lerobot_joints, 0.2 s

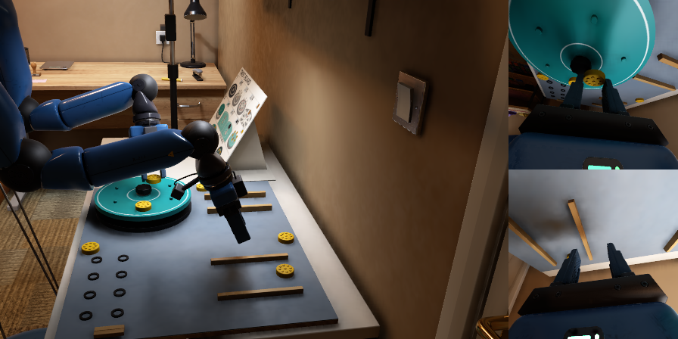R joints -4 17 86 -1 -80 3, 623 -180 864, 39 1 -92, -1 100 1, 51. L joints -6 -1 111 29 -100 -66, 439 69 890, 9 -49 -87, 98 18 0, 36. Torso joints 708. Base. Camera 474 -1076 1388, 18 90 -39, 98 -18 4
{"right_j1.pos": -4.1, "right_j2.pos": 16.8, "right_j3.pos": 85.9, "right_j4.pos": -1.0, "right_j5.pos": -80.0, "right_j6.pos": 3.4, "right_grip.pos": 54, "left_j1.pos": -6.4, "left_j2.pos": -1.1, "left_j3.pos": 111.3, "left_j4.pos": 28.9, "left_j5.pos": -99.5, "left_j6.pos": -65.7, "left_grip.pos": 38, "t1.pos": 708.3, "forward.pos": 0.0, "left.pos": 0.0, "turn_left.pos": 0.0}

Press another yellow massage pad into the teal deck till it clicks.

{"right_j1.pos": 0.0, "right_j2.pos": 24.5, "right_j3.pos": 73.5, "right_j4.pos": 0.6, "right_j5.pos": -76.3, "right_j6.pos": -0.8, "right_grip.pos": 54, "left_j1.pos": -4.5, "left_j2.pos": -8.6, "left_j3.pos": 119.2, "left_j4.pos": 29.7, "left_j5.pos": -101.5, "left_j6.pos": -68.1, "left_grip.pos": 28, "t1.pos": 708.3, "forward.pos": 0.0, "left.pos": 0.0, "turn_left.pos": 0.0}
